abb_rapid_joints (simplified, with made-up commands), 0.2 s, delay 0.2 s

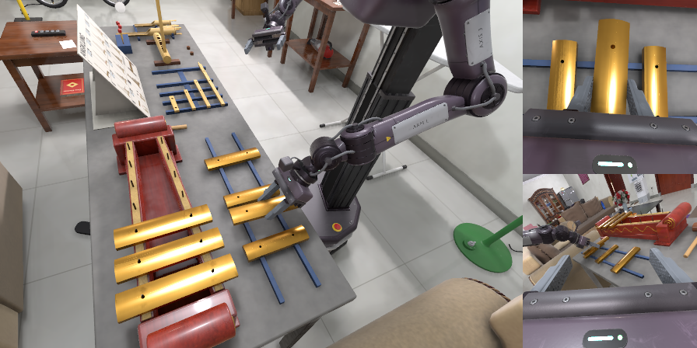R joints -27 67 -24 111 -10 44 -133, 334 -143 952, 34 94 -7, 88 -34 -33, 110. L joints -38 19 16 104 -13 -31 -147, 363 416 770, 59 16 -79, 26 -97 0, 45. Torso joints 811. Base. Camera 485 819 1345, -15 -66 -73, -99 10 11
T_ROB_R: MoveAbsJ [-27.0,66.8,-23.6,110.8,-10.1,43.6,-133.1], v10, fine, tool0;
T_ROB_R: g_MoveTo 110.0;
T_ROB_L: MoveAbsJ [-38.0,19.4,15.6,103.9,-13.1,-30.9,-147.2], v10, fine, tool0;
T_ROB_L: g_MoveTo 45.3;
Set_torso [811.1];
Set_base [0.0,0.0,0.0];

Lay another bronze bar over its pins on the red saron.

T_ROB_R: MoveAbsJ [-26.9,66.8,-23.6,110.7,-10.2,43.7,-133.0], v10, fine, tool0;
T_ROB_L: MoveAbsJ [-33.4,21.8,21.0,113.2,-24.6,-42.9,-137.5], v300, fine, tool0;
T_ROB_L: g_MoveTo 35.2;
Set_base [-0.2,0.0,0.0];
